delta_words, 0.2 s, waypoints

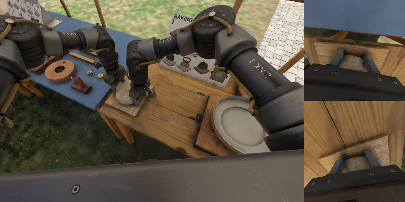R -60 579 376, -4 100 3, -55 0 -84, 60. L -185 577 456, 4 100 -3, 55 0 84, 60. Base. Camera 607, 0 85 53, 100 0 0

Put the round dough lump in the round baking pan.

R left 6 up 1 away 3 tipaway 1 tipleft 1 L right 7 near 3 tipnear 1 tipright 1 B500500500
